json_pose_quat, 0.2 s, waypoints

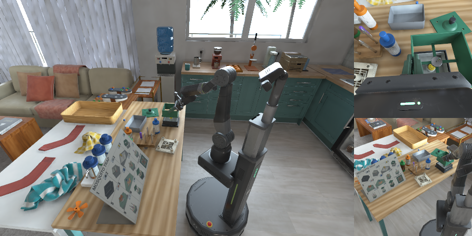R 533 106 154, 54 51 -67, 69 -73 -1, 4. Base. Camera -425 845 876, 64 -55 -55, -65 -76 0
{"arm": {"position": [0.533, 0.106, 0.154], "rotation": [0.152, -0.850, -0.336, -0.377], "gripper": 0.004}, "base": [0.000, 0.000, 0.000]}

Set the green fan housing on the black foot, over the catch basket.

{"arm": {"position": [0.533, 0.105, 0.135], "rotation": [0.151, -0.850, -0.335, -0.376]}}
